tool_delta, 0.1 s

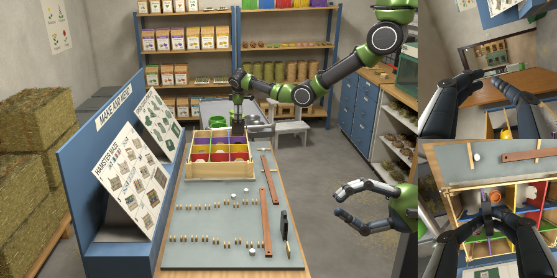R 126 640 1687, -1 100 -9, -5 -9 -99, 8, tips 0 -13 144, 12 13 146, -12 13 146. L 238 388 544, -99 0 16, -5 94 -33, 12, tips 0 15 145, 12 -14 147, -12 -14 147. Base. Camera 1710, -2 40 91, 100 4 0

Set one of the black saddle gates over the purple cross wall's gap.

R500499509500500500492t500522488i500479490m500480491 L500500500500500500501t500499500i500500500m500500500 B500500500
